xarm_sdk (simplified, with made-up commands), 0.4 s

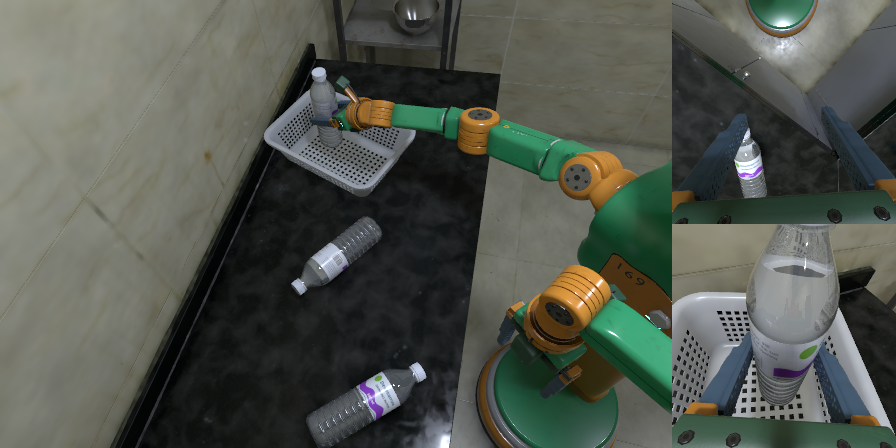R 283 -756 110, 23 -84 -49, -96 -27 2, 57. L 329 -19 205, 0 0 -100, 0 100 0, 80. Camera 603 63 906, -19 -53 -83, -87 48 -11
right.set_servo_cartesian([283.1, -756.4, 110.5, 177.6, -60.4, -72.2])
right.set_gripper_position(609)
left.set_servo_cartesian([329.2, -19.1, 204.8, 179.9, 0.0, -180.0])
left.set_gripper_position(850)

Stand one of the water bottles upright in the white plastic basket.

right.set_servo_cartesian([283.0, -755.6, 102.9, 177.6, -60.4, -72.2])
right.set_gripper_position(477)
left.set_servo_cartesian([329.1, -18.6, 204.7, 179.9, -0.1, -180.0])
